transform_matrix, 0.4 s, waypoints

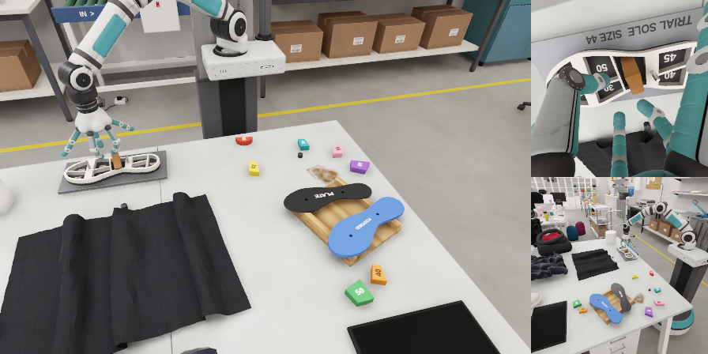R 444 -510 110, 0 0 -100, 91 41 0, 50, tips 0 -33 147, 113 -37 129, 20 27 146, -19 26 147, -110 -36 132. Base. Camera 1434 -246 765, -72 22 -66, 27 96 2
matrix: -0.406 0.914 0.000 0.444 0.914 0.406 0.002 -0.510 0.002 0.001 -1.000 0.110; gripper: 0.050; thumb: 0.000 -0.033 0.147; index: 0.113 -0.037 0.129; middle: 0.020 0.027 0.146; ring: -0.019 0.026 0.147; little: -0.110 -0.036 0.132
base: 0.000 0.000 0.000

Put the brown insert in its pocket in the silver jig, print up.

matrix: -0.937 0.349 -0.005 0.446 0.349 0.937 0.003 -0.493 0.005 0.001 -1.000 0.109; index: 0.114 -0.037 0.128; middle: 0.020 0.027 0.147; ring: -0.020 0.027 0.148; little: -0.113 -0.037 0.129
